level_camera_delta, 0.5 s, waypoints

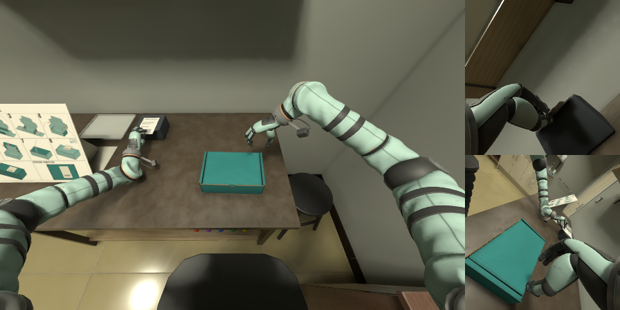R 92 399 363, 0 100 0, -99 0 13, 42, tips 13 12 104, 18 66 105, 3 67 105. L -396 485 510, -9 42 90, 4 91 -42, 0, tips 13 -32 104, 18 -44 106, 3 -44 106. Base. Head 0 45. Camera 564, 0 79 62, 100 0 0

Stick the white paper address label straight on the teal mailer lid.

R500500501500500500501t500499500i500501500m500500500 L500485493500500500500t501490497i500508497m500506497 B500500500 E500500
